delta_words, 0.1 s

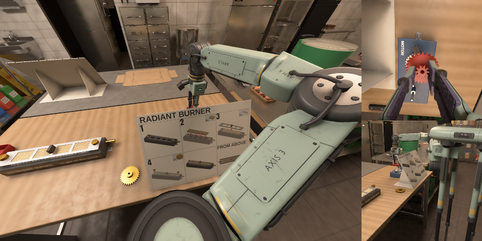R 65 383 477, -1 100 0, -31 0 95, 26. Base. Camera 530, 0 71 70, 100 0 0

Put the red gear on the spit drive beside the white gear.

R right 52 down 2 near 3 ccw 2 close 10 B500500500
